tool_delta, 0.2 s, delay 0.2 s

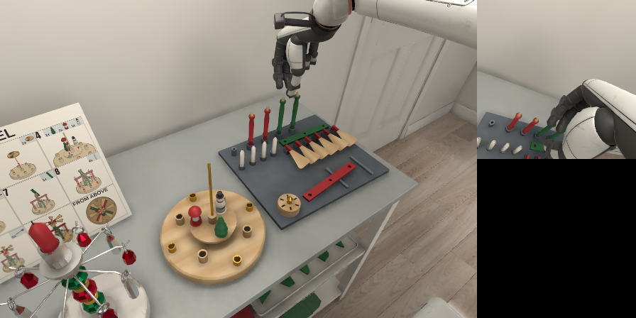R 130 393 699, -1 100 -1, -25 0 97, 22, tips 22 44 177, 34 88 178, 9 88 178, -14 57 93, -30 55 84. Base. Camera 644, 1 68 73, 100 -1 0

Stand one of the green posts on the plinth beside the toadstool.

R438570524499499472501t500500500i500500500m500500500r500500500l500500500 B500500500
